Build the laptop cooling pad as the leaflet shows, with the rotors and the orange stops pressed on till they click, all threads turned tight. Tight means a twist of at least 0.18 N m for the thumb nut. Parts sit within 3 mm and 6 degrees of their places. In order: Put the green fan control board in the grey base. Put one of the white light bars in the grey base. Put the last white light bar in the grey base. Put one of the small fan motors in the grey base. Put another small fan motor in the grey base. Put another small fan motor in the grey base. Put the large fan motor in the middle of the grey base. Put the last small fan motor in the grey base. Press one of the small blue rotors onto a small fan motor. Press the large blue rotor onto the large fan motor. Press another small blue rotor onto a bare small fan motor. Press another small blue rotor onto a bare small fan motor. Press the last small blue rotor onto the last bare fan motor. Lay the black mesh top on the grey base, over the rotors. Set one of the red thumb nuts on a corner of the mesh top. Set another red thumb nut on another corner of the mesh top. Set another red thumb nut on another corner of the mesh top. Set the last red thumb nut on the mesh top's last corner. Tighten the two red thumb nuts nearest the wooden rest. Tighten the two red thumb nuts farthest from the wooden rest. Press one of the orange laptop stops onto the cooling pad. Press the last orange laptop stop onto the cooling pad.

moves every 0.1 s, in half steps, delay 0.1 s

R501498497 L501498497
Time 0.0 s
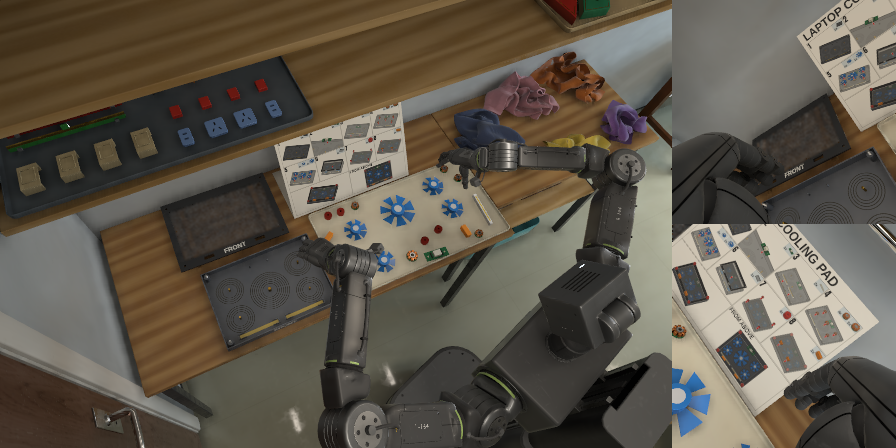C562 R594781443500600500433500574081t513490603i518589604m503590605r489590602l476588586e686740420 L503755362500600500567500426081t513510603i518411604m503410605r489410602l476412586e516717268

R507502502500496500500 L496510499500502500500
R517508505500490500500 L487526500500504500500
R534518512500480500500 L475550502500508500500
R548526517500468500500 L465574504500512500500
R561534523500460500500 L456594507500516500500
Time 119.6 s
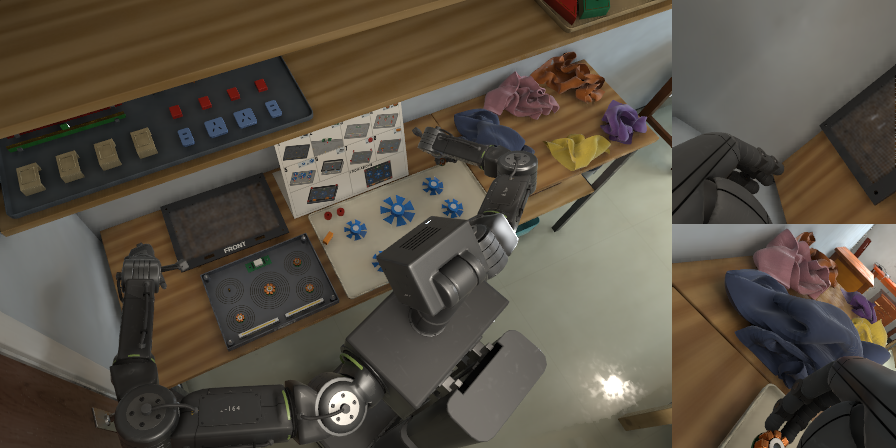C562 R598819482500600501586499551019t513522605i520553605m505554606r492534551l482534546e622741417 L403767361500600500550500413081t513510603i518411604m503410605r489410602l476412586e433707270

R374494436498456501500r499501498l500500498e471486521
R373498434500456500500e459484527
R375498433500456500500e454488527
R374498432498456501500r500501499l500501499e443486531
R376498431498456501500e437486531
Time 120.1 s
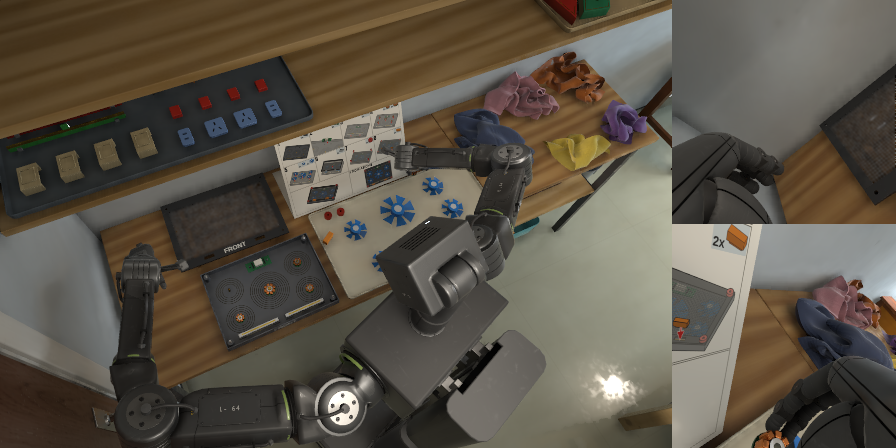C562 R572817470501600501566499576018t513522604i520553605m506554606r491535548l482534544e617739421 L403767362500600500550500413081t513510603i518411604m503410605r489410602l476412586e433707270

R376498431498454501500t499507499i500499500m500495498e430490529
R378498430498454501500l500500501e426494526
R379498428498454501500r500500501e421496523
R381498427501456502500e418498520
R381498425501456502500e411494518
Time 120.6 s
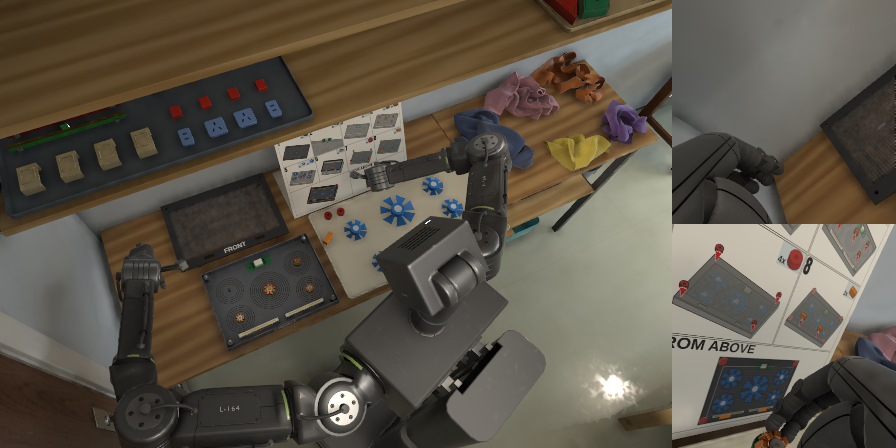C562 R545817456501600501537499593019t513522605i520553606m506554606r492536548l482535544e603737427 L403767361500600500550500413081t513510603i518411604m503410605r489410602l476412586e433707270

R382498423498456501500e400484516
R382498423498456501500e394480512
R384498422500456500500e396486505
R386498421500456500500e401500496
R387498419500454500500e406506491
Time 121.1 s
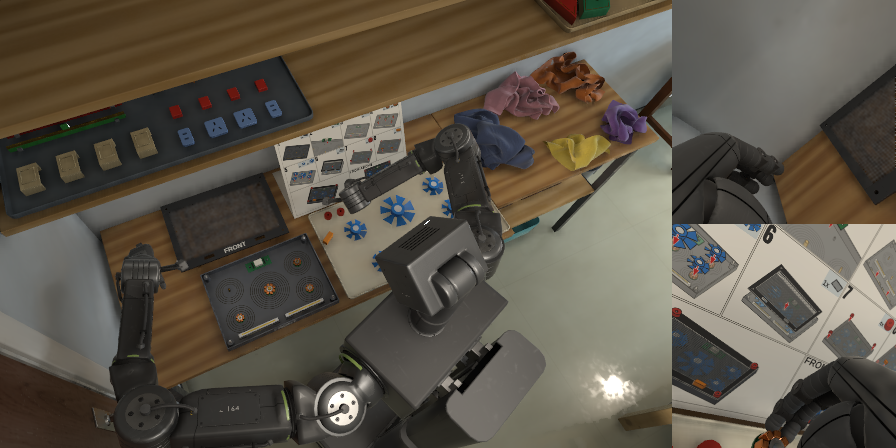C562 R519817440500600501505499600019t513522605i520553606m506554606r492536548l482535544e582734430 L402767361500600500550500413081t513510603i518411604m503410605r489410602l476412586e433707270

R389498418500454500500t500508498i500498499m499494498e408506486
R388498416499454503500t500509497e408510479
R390498416499456503500t500510497m499493497r500500499e409508475
R389498414499456503500l500500499e411510470
R391498413501456502500e412510465
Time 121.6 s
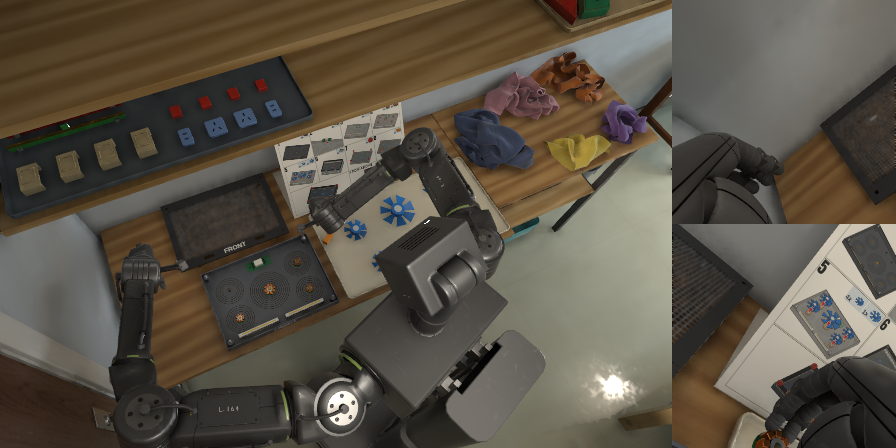C562 R495817423500600501472499596018t513523604i520553605m505554606r492536548l482535544e562736427 L402767361500600500550500413081t513510603i518411604m503410605r489410602l476412586e433707270

R393498412500456500500t499509498e414510460
R395498412500456500500e414510454
R394498410498456501500e417506451
R396498409499456503500e424518446
R396498407499456503500
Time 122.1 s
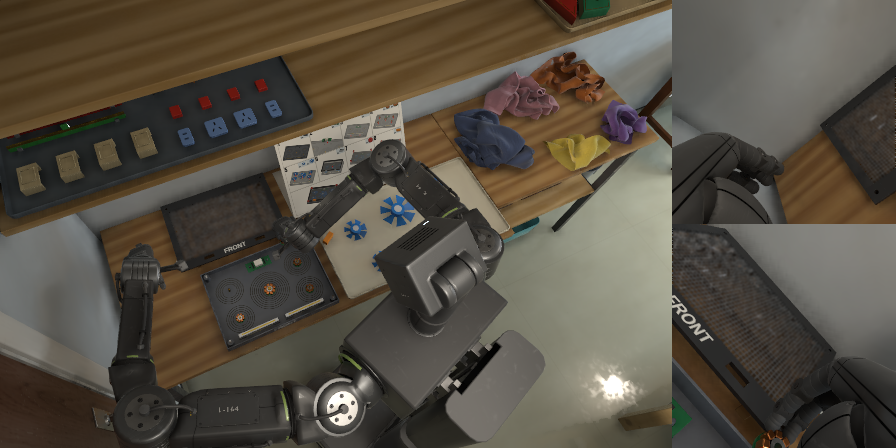C562 R471817404501600501443500582018t513523604i520553605m505554606r492536548l481535543e543737418 L402767361500600500550500413081t513510603i518411604m503410605r489410602l476412586e433707270

R397498407499456503500
R399498406499454503500
R399500406499454503500
R403510409501456502500e442538419
R409526415501460502500e454564410
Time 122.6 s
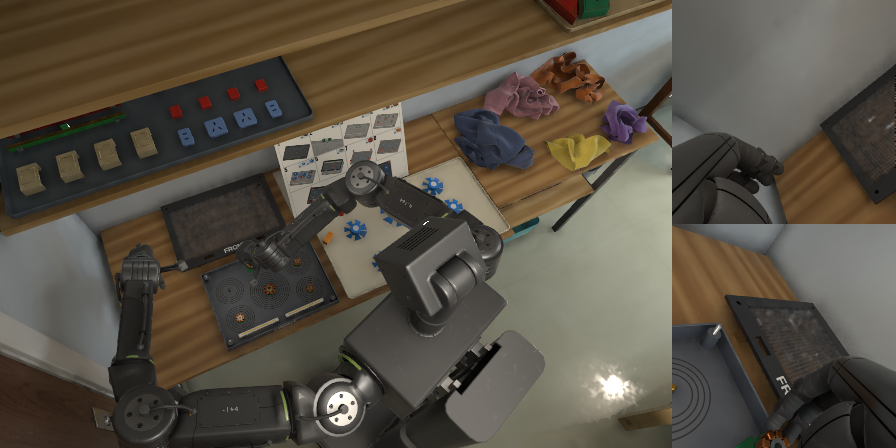C562 R448817385501600500419500559018t513523604i520553605m505554606r492536548l481535543e528741405 L402767361500600500550500413081t513510603i518411604m503410605r489410602l476412586e433707270

R430546433499470503500e475578416
R461558461499482503500e491576433
R487552486e502558457
hold
R505514502
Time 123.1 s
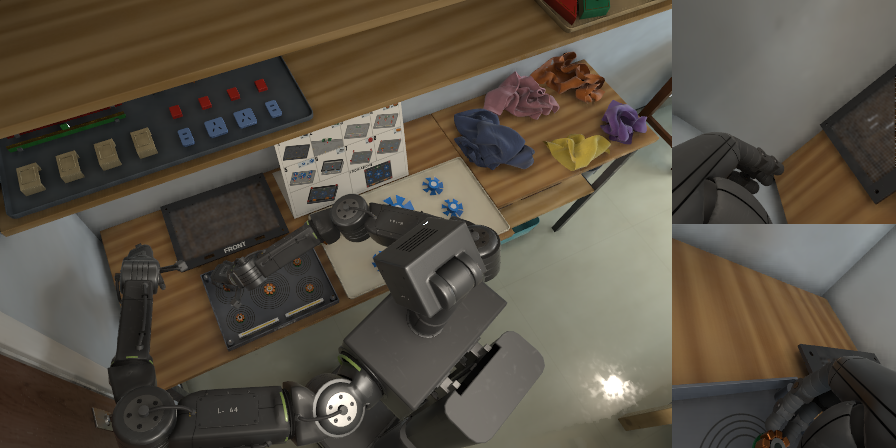C562 R434826372501600500409501541018t513523604i520553605m505554606r492536548l481535543e522754390 L402768361500600500550500413081t513510603i518411604m503410605r489410602l476412586e433707270

Rt498506499i500499500m500494498
R504502501501500502500l501500501
Rr500500501
Rl501499501
R503498501
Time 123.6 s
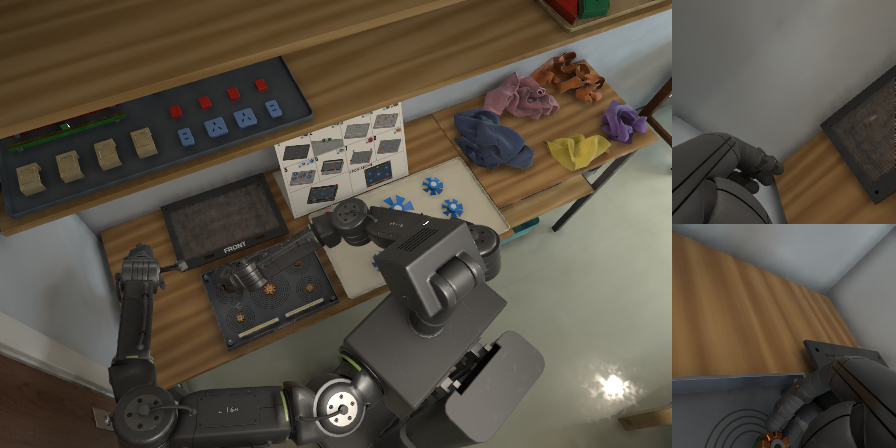C562 R434828372500600500409499541019t512522605i520553605m505554606r492536548l482535544e522756389 L402767361500600500550500413081t513510603i518411604m503410605r489410602l476412586e433707270

R503500501
R501502502e501510491
R501504502e505514490
R503504501e505518490
R503508501t500507499e504518488
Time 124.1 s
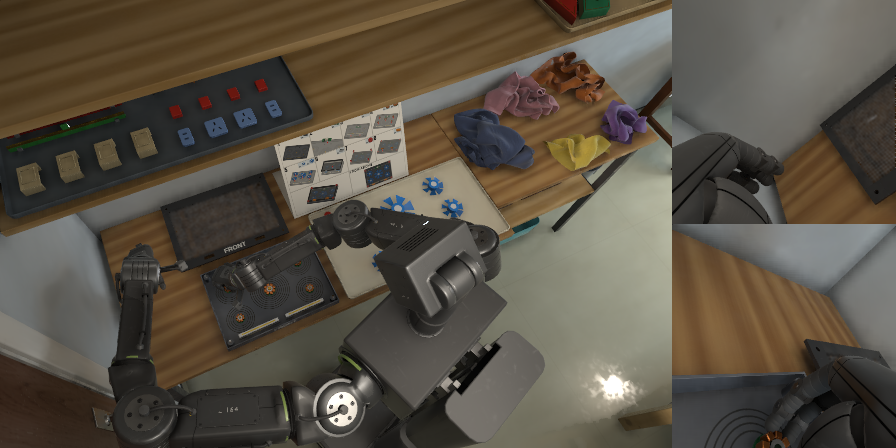C562 R434828372499600500409499541019t512522605i520553605m505554606r492536549l482534544e523757388 L402767361500600500550500413081t513510603i518411604m503410605r489410602l476412586e433707270

R504514501e504520486
R504516501e503520484
R504518501e502520482
R502516499e502518482
R502514499e502516482
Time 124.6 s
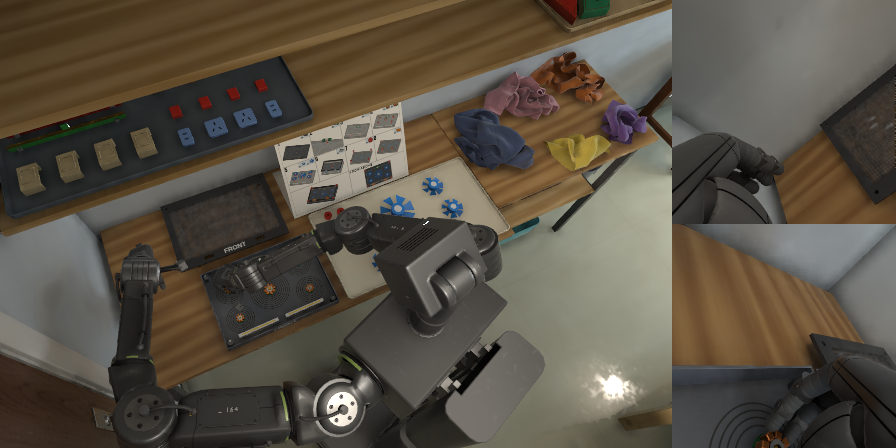C562 R434832372500600500409500541019t512522605i520553605m505554606r492536549l482534544e524761386 L402767361500600500550500413081t513510603i518411604m503410605r489410602l476412586e433707270

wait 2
Rt500508498
Rt500509498
Rt500510497m500494497
Rm500493497r500500499l500501499
Rt500505499m500497499
Rt500500501m500500501r500500501l500500501
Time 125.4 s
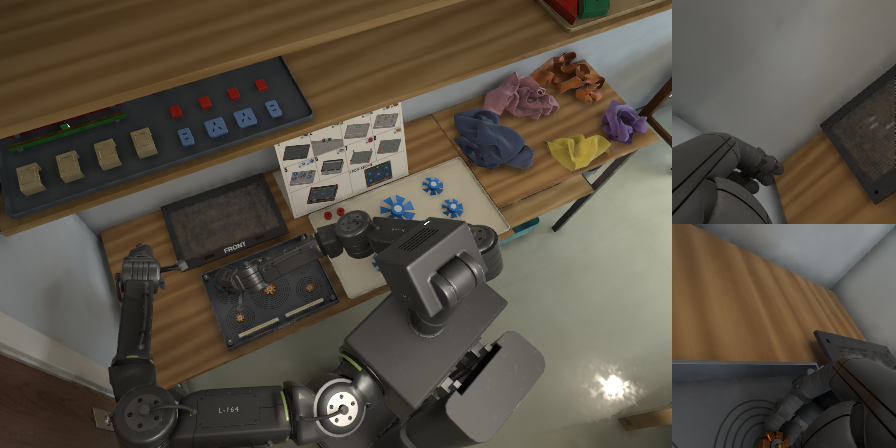C562 R434833372499600500409499541019t512522605i520552605m505554605r492536548l482535543e524763384 L402767361500600500550500413081t513510603i518411604m503410605r489410602l476412586e433707270

Rt500499500i500501500m500501500r500500501l500499501
Rt500498500i500502500m500502500
Rt500498500i500503500m500502500
Rt500497500i500504500m500503500
Rt500492499i500509500m500508499r500500502l500500501
Rt500491499i500508500r500499504l501498502
Rt500494499l501498503
Rt501500500m501502500r500499504
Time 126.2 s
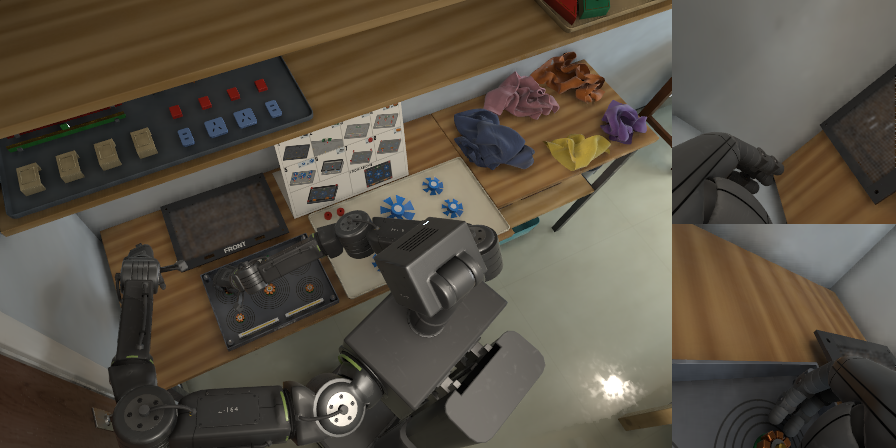C562 R434833372499600500409499541036t512514604i520562605m505562605r492535551l482533545e524763384 L402767361500600500550500413081t513510603i518411604m503410605r489410602l476412586e433707270

R504486501
R504466501l500500501
R513440506t500501500r500500501l500500501
R528416514t500501500l500500501
R555416530
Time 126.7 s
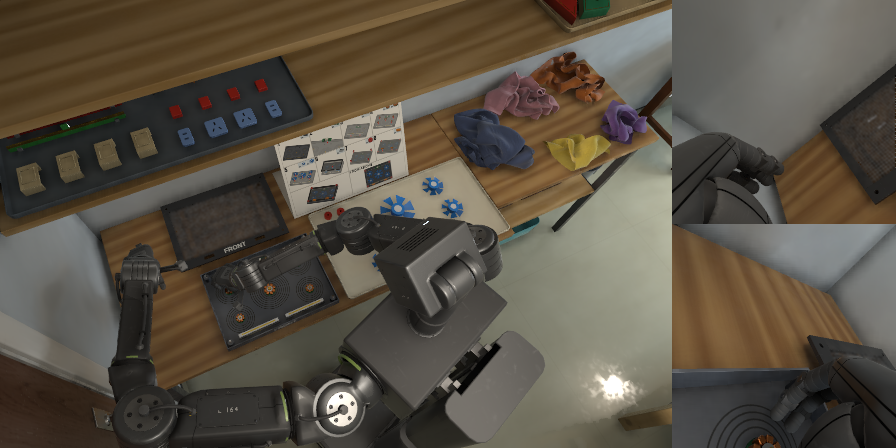C562 R434829372499600500409499541038t513514604i520563605m506564605r492534555l482532548e525762387 L402767361500600500550500413081t513510603i518411604m503410605r489410602l476412586e433707270

R586438546l500501501e567480600
R610466561e587488603
R621486568e599492597
R626494568l500500501e608494585
R626498568e613492575
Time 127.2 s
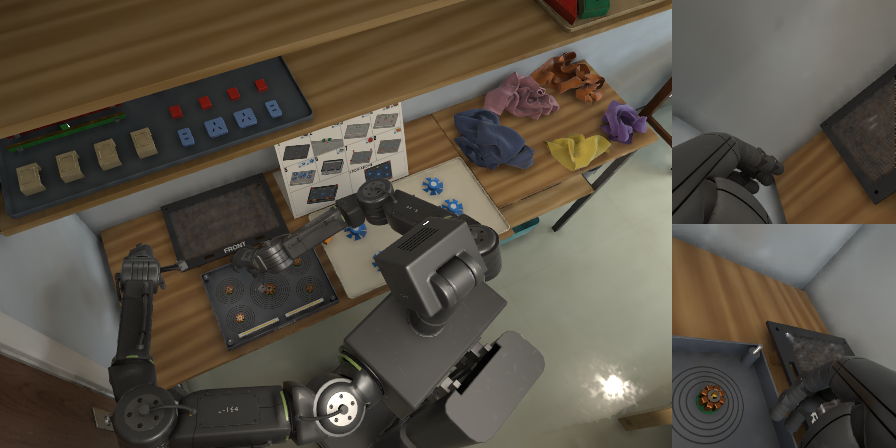C562 R451817382498600501409498541037t513514604i520563605m506564605r492534555l482533549e540759407 L402767361500600500550500413081t513510603i518411604m503410605r489410602l476412586e433707270

R626500568499502496500e616488565
R626500568e620482558
R626500568e623478550
R626500568e627474542
R626500568e628470534
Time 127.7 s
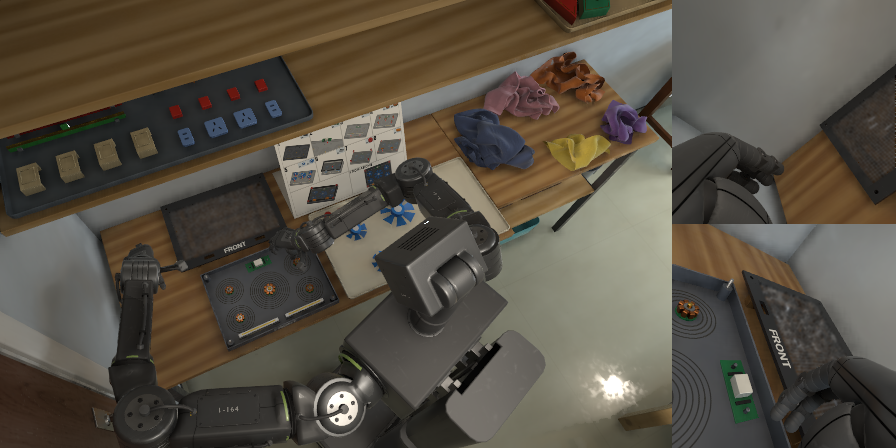C562 R477817396499600501409499542037t513514604i520563605m506564605r492534555l482533550e565756421 L402767361500600500550500413081t513510603i518411604m503410605r489410602l476412586e433707270

R626500568e627464523
R626500568e630458514
R626500568e631454505
R626500568e626450496
R624500569
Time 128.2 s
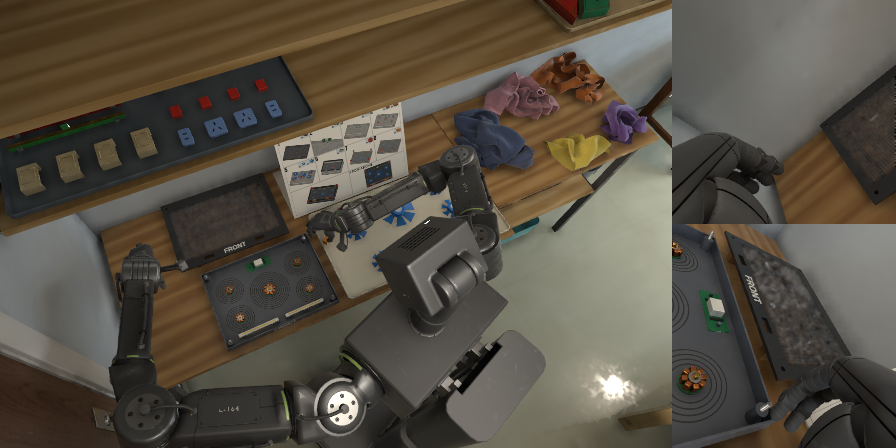C562 R503817411500600500409499542037t513514604i520563605m506564605r492534555l482533550e593749426 L402767361500600500550500413081t513510603i518411604m503410605r489410602l476412586e433707270

R621504568
R618510565
R602522555500502500500
R575534539
R544534523
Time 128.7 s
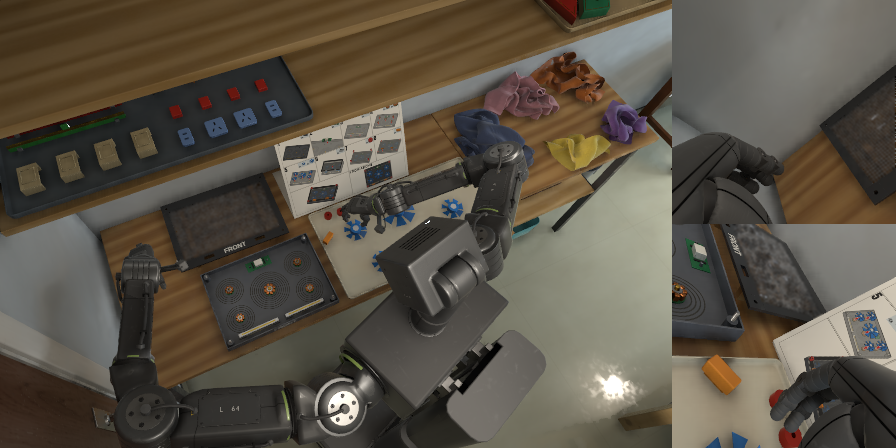C562 R529819425500600500409500542037t513514604i520563605m506564605r492534555l482533550e616739421 L403767361500600500550500413081t513510603i518411604m503410605r489410602l476412586e433707270

R520524510
hold
hold
hold
R493504492500504500500t500497500i499504500m500503500
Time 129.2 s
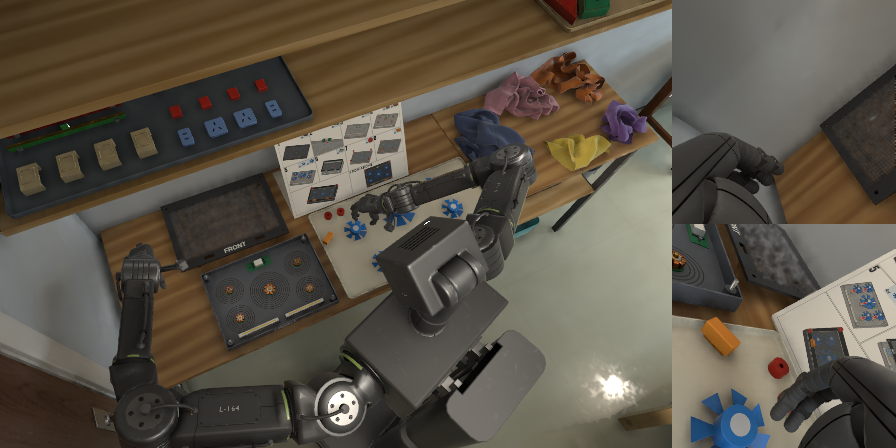C562 R534823428500600500410500543037t513514604i520563605m506564605r492534555l482533550e619739420 L403767361500600500550500413081t513510603i518411604m503410605r489410602l476412586e433707270

R485510488501510502500
R473522482501518504500
R467532480504524505500i500501500
R473540482504518505500
R483540489
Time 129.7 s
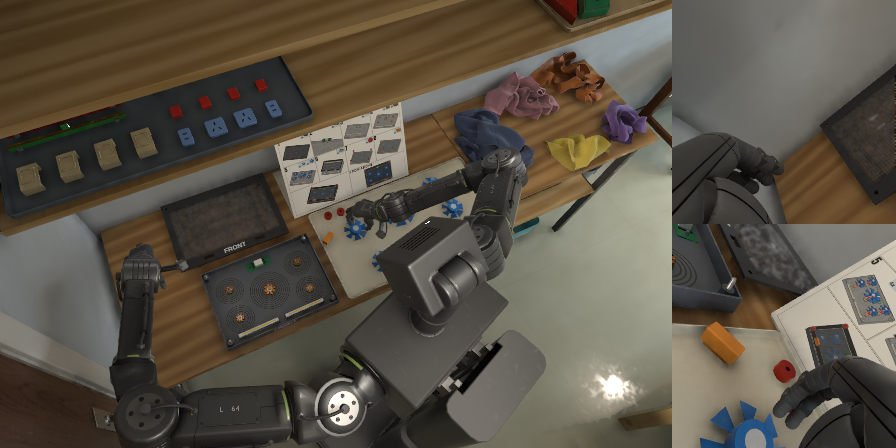C562 R530828425498600501415498552043t513512604i520567605m506567605r492534555l482533550e615743421 L403767361500600500550500413081t513510603i518411604m503410605r489410602l476412586e433707270

R496530495501504502500
hold
R502504499
hold
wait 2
Rt500503500i500498500m500498500
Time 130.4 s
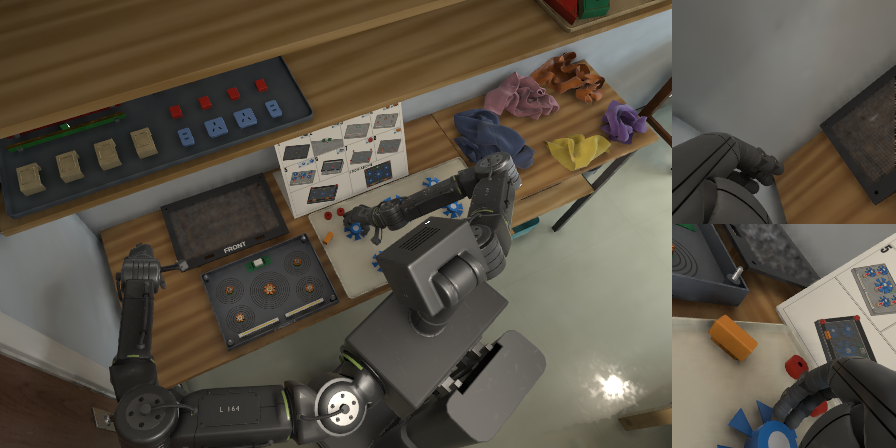C562 R528832425497600502416497554043t513512604i520567605m506567605r492534555l482533550e612748420 L402767361500600500550500413081t513510603i518411604m503410605r489410602l476412586e433707270

Rt500505500i500495500m500495500
Rt500505500
Rt500504500i500495500m500496500
Rt500504500i500495500m500496500
Rm500496500
Rt500499500i500495500m500501500
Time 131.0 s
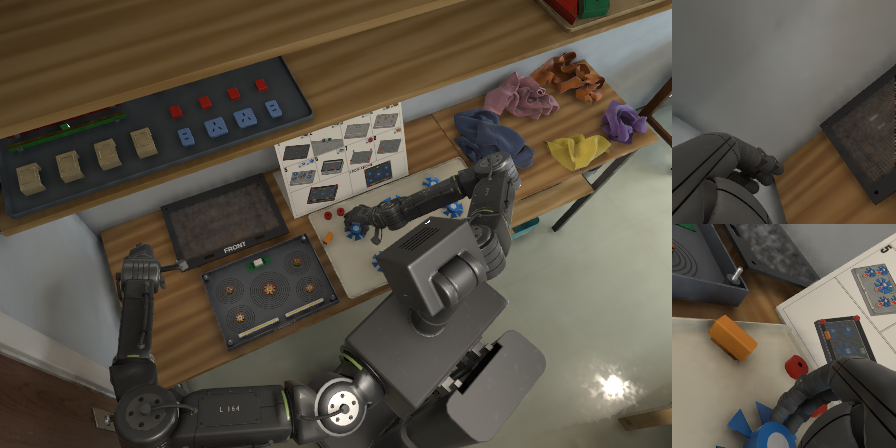C562 R528832425497600502416497554031t513517605i520560605m506561605r492534555l482533550e612748420 L403767361500600500550500413081t513510603i518411604m503410605r489410602l476412586e433707270

Rt500504500i500499500m500499500
Rt500509498i500498499m500497499r500500498l500501498
Rt501512498i499497499m500495499l501500498
R502496499t501508498i499497499m500496499r500500497l501500498
R501478497t501508499i499495500m499495499l501500498
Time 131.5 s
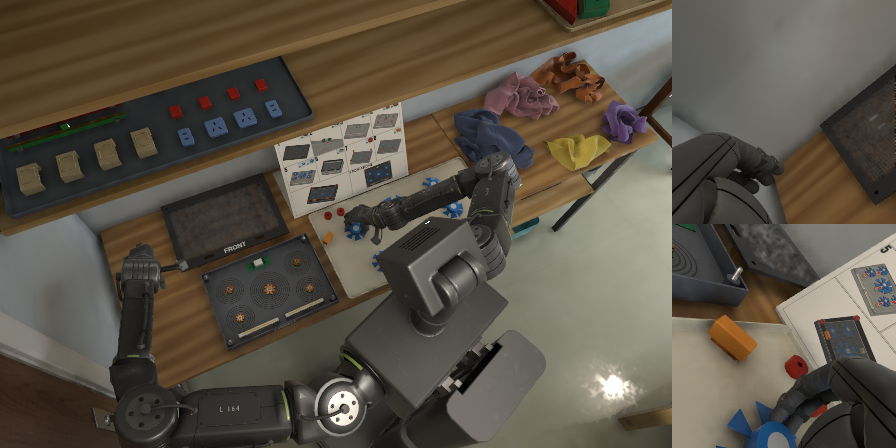C562 R528832425497600502416497554030t513518604i520560605m506561605r492534554l482533548e612748420 L403767361500600500550500413081t513510603i518411604m503410605r489410602l476412586e433707270

R497454497i500495499r500500498e506474506
R480428486500498500500t500509499r500500498l500500498e500470511
R458416470500496500500t500510498m500495499r500500498l500500498e484478514
R430432450499492498500r500500498e452500519
R407458435499490498500t500511497i499495499r500500498l500500498e419522522
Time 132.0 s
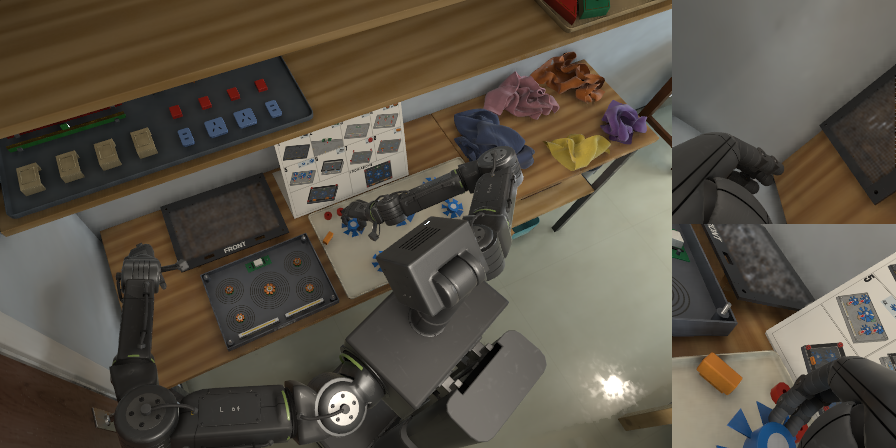C562 R524821422497600502416496553029t513518605i520559605m505560605r492534550l482533545e613744422 L403767361500600500550500413081t513510603i518411604m503410605r489410602l476412586e433707270

R391482426499488496500t501512497i499494499m500494498r500500498l500501498
R386494421499488498500
R384496422499490498500r499501499
R386500421497490499500l500501499e371540494
R391510424497490499500e374538485
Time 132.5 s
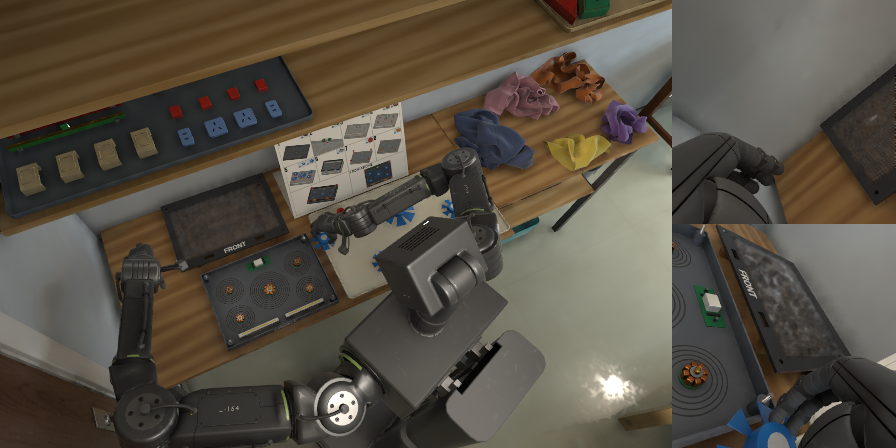C562 R500817407499600501412499547029t513518604i520559605m505560605r492534548l482534543e592751425 L402767361500600500550500413081t513510603i518411604m503410605r489410602l476412586e433707270

R399526429499490498500e383536475
R427542449500492500500t500512498r500501499
R460550470
R485538488
hold
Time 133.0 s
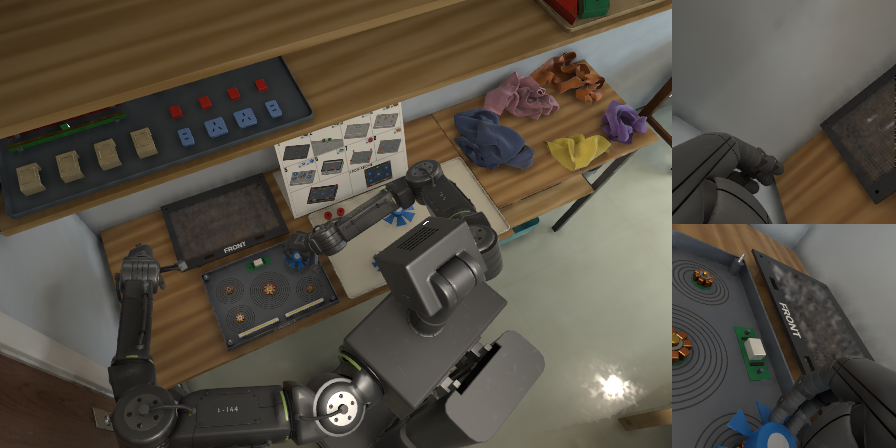C562 R483824395501600500409501541029t513518604i520559605m505560605r491535547l482535543e570759421 L402768361500600500550500413081t513510603i518411604m503410605r489410602l476412586e433707270

R502506499
hold
R502500499500500500500
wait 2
R503502501
R503504503501500502500
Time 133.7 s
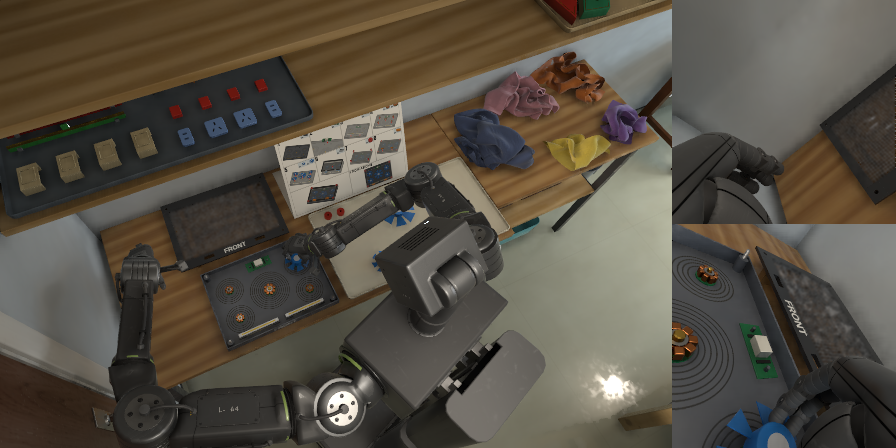C562 R483826395500600500409500541029t513518605i520559605m505560605r491535547l482535543e570761420 L402767361500600500550500413081t513510603i518411604m503410605r489410602l476412586e433707270

R503508501
R503508501
R502512499
R502512499
R502514499
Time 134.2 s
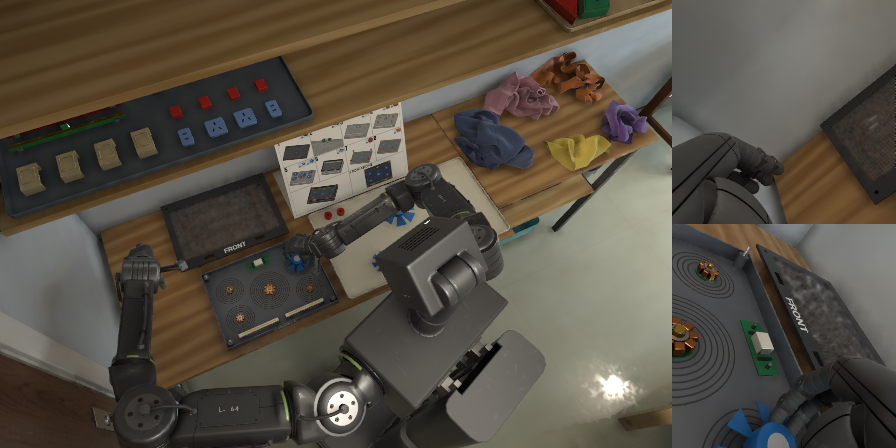C562 R483828396499600500409500541029t513518605i520559605m505560605r491535547l482535543e570761419 L402767361500600500550500413081t513510603i518411604m503410605r489410602l476412586e433707270

R502512499
hold
R504504499
hold
hold
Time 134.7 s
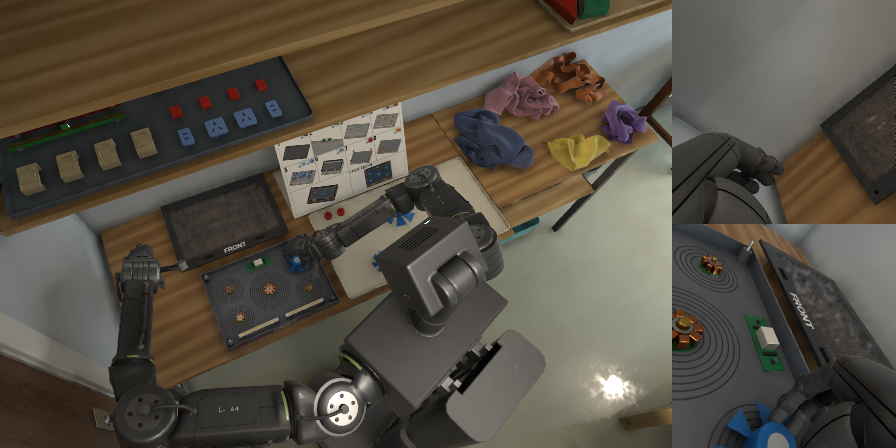C562 R483830396499600500409499541029t513518605i520559605m505560605r491535547l482535543e570763419 L402767361500600500550500413081t513510603i518411604m503410605r489410602l476412586e433707270

hold
hold
R503500501
hold
hold
R504498501
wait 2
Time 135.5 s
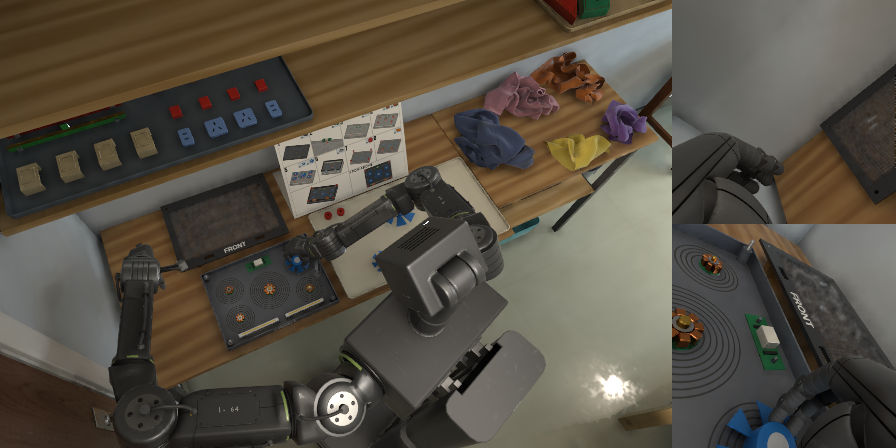C562 R483830396499600500409499541029t513518605i520559605m505560605r491535547l482535543e570763419 L402767361500600500550500413081t513510603i518411604m503410605r489410602l476412586e433707270

R503500501
hold
R503502501
R503506501
R503510501
R503514501
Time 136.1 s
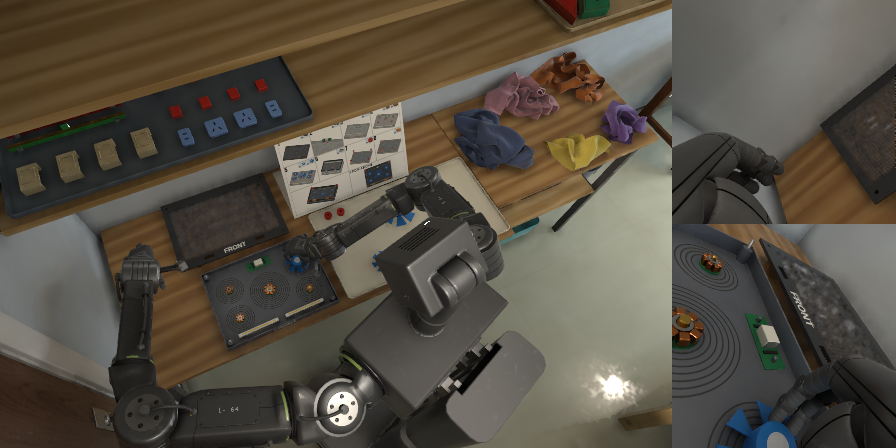C562 R483831396499600500409499541029t513518605i520559605m505560605r491535547l482535543e570763418 L402767361500600500550500413081t513510603i518411604m503410605r489410602l476412586e433707270

R504516501
R504520501
R504522501
hold
hold
hold
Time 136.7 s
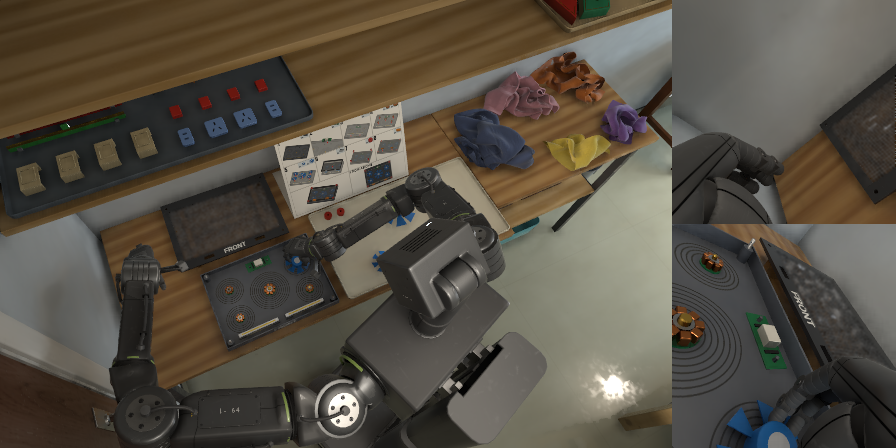C562 R483831396499600500409499541029t513518604i520559605m505560604r491535547l482535543e570763418 L403767361500600501550501413081t513510603i518411604m503410605r489410602l476412586e433707270

R504512501
R504504501
R504498501
R504494501
R504494501
R504494501e498492505
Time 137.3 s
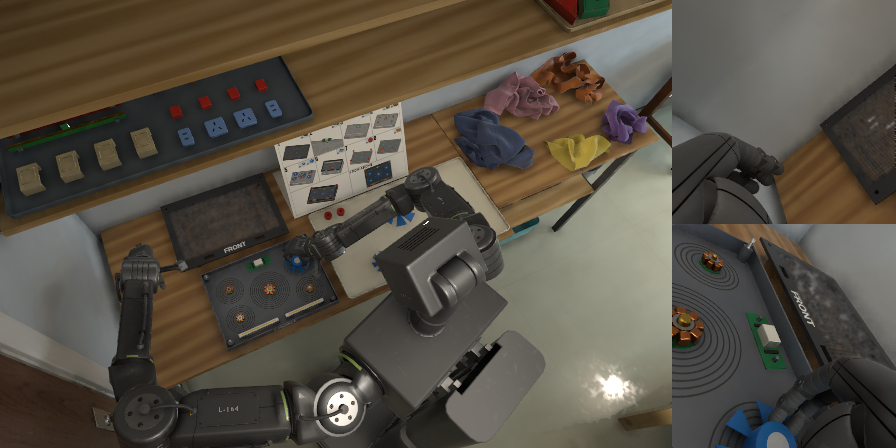C562 R483831396499600500409499541029t513518605i520559605m505560605r491535547l482535543e570763418 L402768361500600500550500413081t513510603i518411604m503410605r489410602l476412586e433707270

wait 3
Rt500509498i499495499m500495499
Rt500503500i500498500m500498500
Rt500499500i500501500m500501500
Rt500499500i500501500m500501500
Rt500498500i500502500m500502500
Rt500498500i500502500m500502500
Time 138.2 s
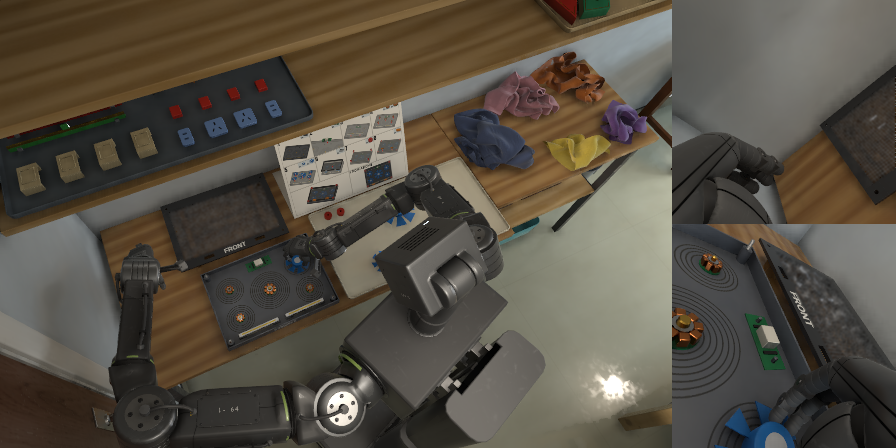C562 R483830396499600500409499541032t513516605i520561606m505562605r491535547l482535543e570762419 L402767361500600500550500413081t513510603i518411604m503410605r489410602l476412586e433707270

Rt500495500i500506500m500505500r500500501l500500501
Ri500505500m500504500r500498503l501498502
Rr500499505l500499503
Rt500499500r500499503l501498504
R502496499r500500502l500499505
R502476499r500500502
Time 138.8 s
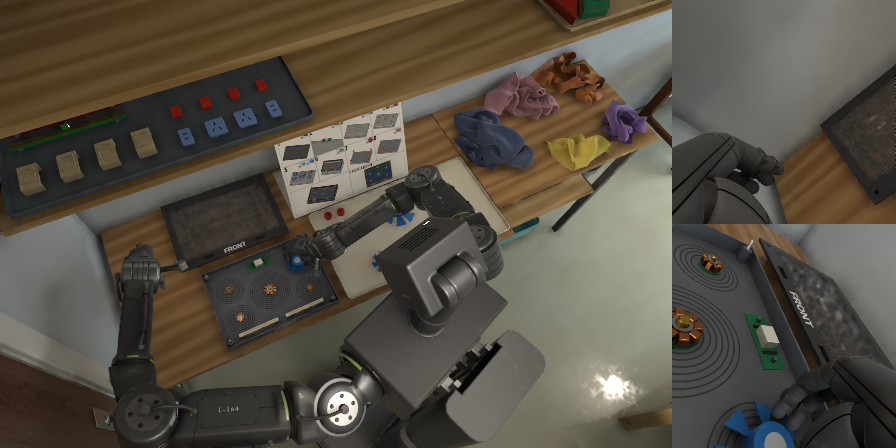C562 R483830396499600500409499541042t513512605i520567606m505567605r492534551l482533546e570762419 L402767361500600500550500413081t513510603i518411604m503410605r489410602l476412586e433707270

R508452504
R532432519500494500500r500500502
R560428538500488500500r500500502
R592446557500480500500e602432538
R611470569500476500500e621430530
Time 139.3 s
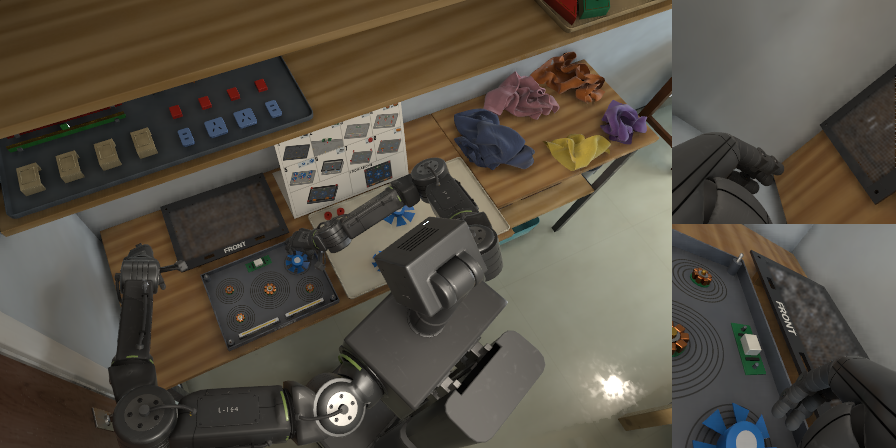C562 R487821398499600500408499539043t513511605i520567606m505567605r492534554l482532550e575757423 L402768361500600500550500413081t513510603i518411604m503410605r489410602l476412586e433707270

R622488576500474500500r500500501e629430516
R624496577499474498500
R624498577499474498500
R625498579499474498500
R625500579499474498500
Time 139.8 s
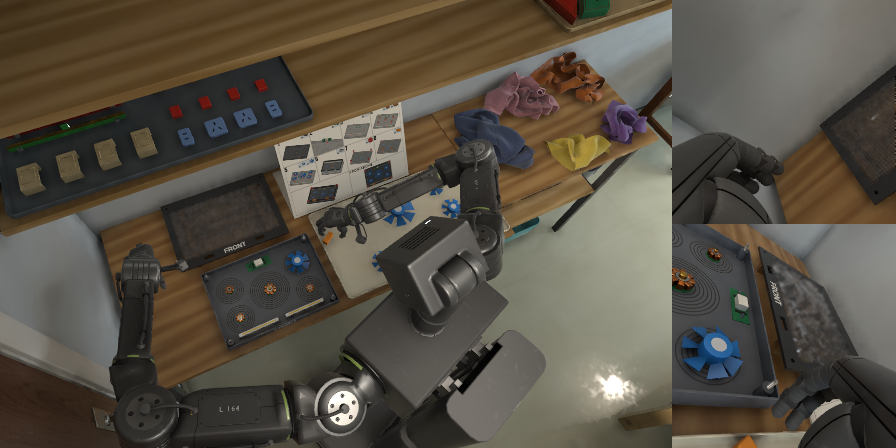C562 R512817414500600500402499521043t513511605i520567606m505567605r492534555l482532550e602743426 L403767361500600500550500413081t513510603i518411604m503410605r489410602l476412586e433707270

R625500579499474498500
R623500580500474500500
R624500582500476500500
R622500582500476500500
R621500580500476500500
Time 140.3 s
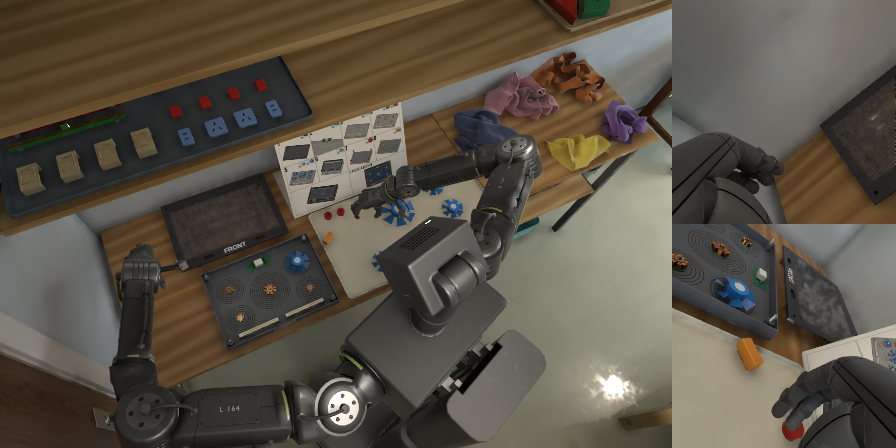C562 R538817430501600500400501502043t513511605i520567606m505567605r492534555l482532550e621731420 L403767361500600500550500413081t513510603i518411604m503410605r489410602l476412586e433707270

R620502577500474500500
R614508572501474502500
R590522558501480502500
R560534538501486502500
R530530519
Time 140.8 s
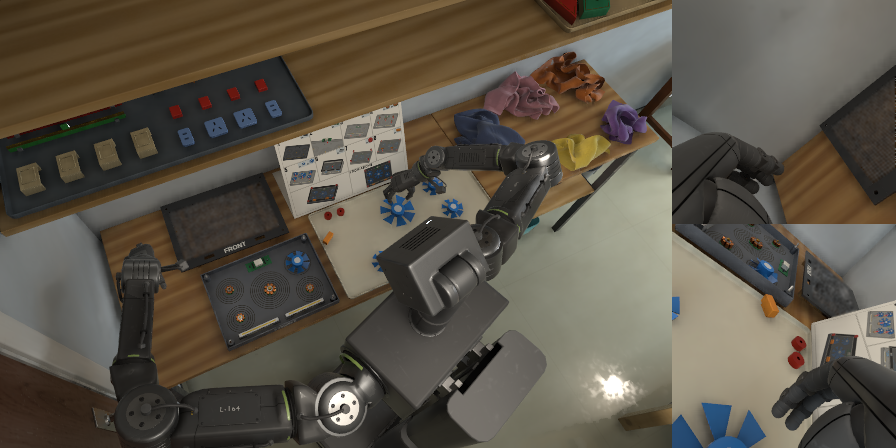C562 R563819446500600500401500485043t513511605i520567606m505567605r492534555l482532550e629729415 L403767361500600500550500413081t513510603i518411604m503410605r489410602l476412586e433707270

hold
hold
hold
hold
hold
